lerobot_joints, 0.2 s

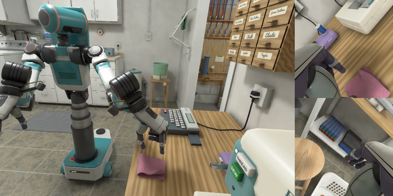R joints 53 -9 -36 93 -3 -104 36, 599 75 89, 0 0 -100, 100 0 0, 93, tips 15 -10 122, 21 103 119, 4 105 123, -13 105 119, -28 101 98. L joints 55 30 7 72 -13 -99 46, 608 562 83, -1 -1 -100, -26 -97 1, 28, tips 14 -16 122, 15 -80 123, 6 -37 87, -9 -31 78, -18 -32 70. Torso joints 268. Camera 1003 556 402, -94 -4 -35, -6 100 4
{"right_j1.pos": 53.4, "right_j2.pos": -8.9, "right_j3.pos": -35.6, "right_j4.pos": 92.8, "right_j5.pos": -2.7, "right_j6.pos": -104.1, "right_j7.pos": 35.9, "right_grip.pos": 100, "right_thumb_x.pos": 14.8, "right_thumb_y.pos": -9.7, "right_thumb_z.pos": 122.0, "right_index_x.pos": 21.3, "right_index_y.pos": 103.4, "right_index_z.pos": 119.1, "right_middle_x.pos": 3.9, "right_middle_y.pos": 105.1, "right_middle_z.pos": 122.9, "right_ring_x.pos": -12.6, "right_ring_y.pos": 105.4, "right_ring_z.pos": 119.5, "right_little_x.pos": -28.4, "right_little_y.pos": 101.5, "right_little_z.pos": 98.4, "left_j1.pos": 55.2, "left_j2.pos": 30.1, "left_j3.pos": 6.8, "left_j4.pos": 71.8, "left_j5.pos": -12.9, "left_j6.pos": -99.3, "left_j7.pos": 45.9, "left_grip.pos": 30, "left_thumb_x.pos": 14.5, "left_thumb_y.pos": -15.5, "left_thumb_z.pos": 122.3, "left_index_x.pos": 15.4, "left_index_y.pos": -79.7, "left_index_z.pos": 123.2, "left_middle_x.pos": 6.4, "left_middle_y.pos": -36.5, "left_middle_z.pos": 86.7, "left_ring_x.pos": -8.5, "left_ring_y.pos": -31.2, "left_ring_z.pos": 78.5, "left_little_x.pos": -18.1, "left_little_y.pos": -32.1, "left_little_z.pos": 70.3, "t1.pos": 267.8}

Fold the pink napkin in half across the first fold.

{"right_j1.pos": 53.4, "right_j2.pos": -8.9, "right_j3.pos": -35.6, "right_j4.pos": 92.8, "right_j5.pos": -2.8, "right_j6.pos": -104.1, "right_j7.pos": 35.9, "right_grip.pos": 100, "right_thumb_x.pos": 14.8, "right_thumb_y.pos": -9.7, "right_thumb_z.pos": 122.0, "right_index_x.pos": 21.3, "right_index_y.pos": 103.4, "right_index_z.pos": 119.1, "right_middle_x.pos": 3.9, "right_middle_y.pos": 105.1, "right_middle_z.pos": 122.9, "right_ring_x.pos": -12.6, "right_ring_y.pos": 105.3, "right_ring_z.pos": 119.5, "right_little_x.pos": -28.4, "right_little_y.pos": 101.5, "right_little_z.pos": 98.4, "left_j1.pos": 55.1, "left_j2.pos": 30.2, "left_j3.pos": 6.8, "left_j4.pos": 72.4, "left_j5.pos": -12.7, "left_j6.pos": -99.4, "left_j7.pos": 45.3, "left_grip.pos": 29, "left_thumb_x.pos": 14.4, "left_thumb_y.pos": -15.9, "left_thumb_z.pos": 122.1, "left_index_x.pos": 15.4, "left_index_y.pos": -79.9, "left_index_z.pos": 123.2, "left_middle_x.pos": 6.6, "left_middle_y.pos": -36.1, "left_middle_z.pos": 86.7, "left_ring_x.pos": -8.6, "left_ring_y.pos": -31.7, "left_ring_z.pos": 78.4, "left_little_x.pos": -17.5, "left_little_y.pos": -32.3, "left_little_z.pos": 70.6, "t1.pos": 267.8}
